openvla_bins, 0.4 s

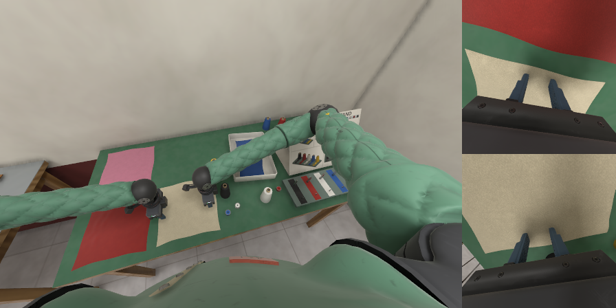R -105 224 755, 0 64 77, -25 -74 62, 41. L -314 266 721, 0 64 77, -25 -74 62, 41. Base. Head -8 50. Camera 745, 0 -64 -77

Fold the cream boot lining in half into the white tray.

128 132 132 128 128 128 95 128 131 131 128 128 128 95 128 128 128 128 128
